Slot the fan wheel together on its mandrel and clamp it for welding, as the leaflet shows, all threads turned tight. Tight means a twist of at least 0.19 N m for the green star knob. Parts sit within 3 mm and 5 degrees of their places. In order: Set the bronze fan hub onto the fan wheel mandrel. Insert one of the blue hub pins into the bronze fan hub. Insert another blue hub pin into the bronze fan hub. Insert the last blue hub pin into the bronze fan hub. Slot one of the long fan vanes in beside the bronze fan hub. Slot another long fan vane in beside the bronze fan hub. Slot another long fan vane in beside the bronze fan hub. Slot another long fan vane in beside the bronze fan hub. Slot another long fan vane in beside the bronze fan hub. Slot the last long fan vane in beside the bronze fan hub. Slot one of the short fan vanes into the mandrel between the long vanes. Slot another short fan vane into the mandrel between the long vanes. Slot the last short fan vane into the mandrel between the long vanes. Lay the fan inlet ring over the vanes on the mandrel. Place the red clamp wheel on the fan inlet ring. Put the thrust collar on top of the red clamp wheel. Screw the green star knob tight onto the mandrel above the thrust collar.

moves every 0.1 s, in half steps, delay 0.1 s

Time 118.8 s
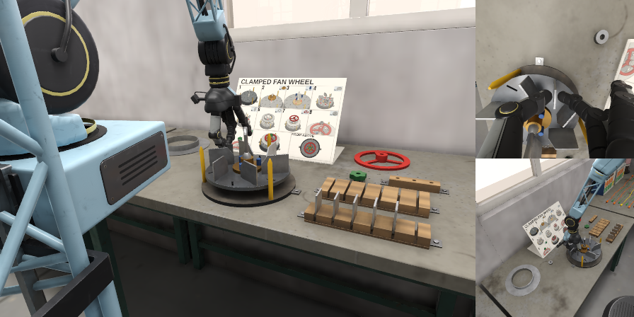C520 R485572482502600503546497589010t500482675i530612667m500516677r470613667e465403422

R514462497500510500500r500509492
R532458493500524500500i500508494r500508493
R564458487499550502500i500507494
R592462478499576502500e513490478
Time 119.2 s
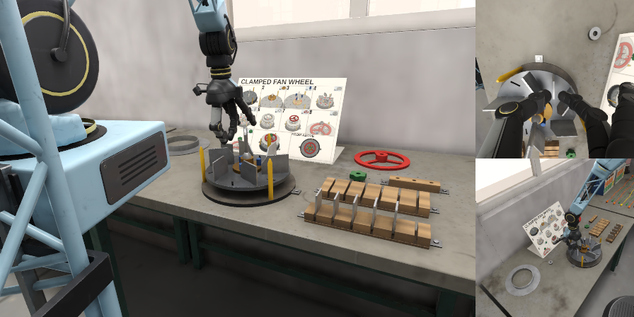C520 R489564481502600503556497583012t500482675i530621660m500517678r470623658e464399417

R614470468499590502500
R620478455499592502500
R613488439499582502500
R605498425500570500500
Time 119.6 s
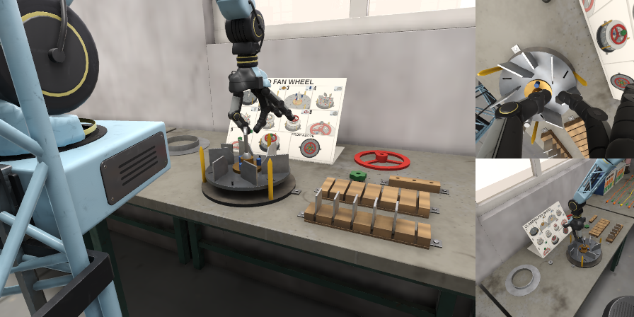C520 R512558473501600501594498534012t500482675i530624657m500517678r470624657e469398414

R595508410500552500500
R587514401500540500500
R581518395500530500500
R577518394498524499500
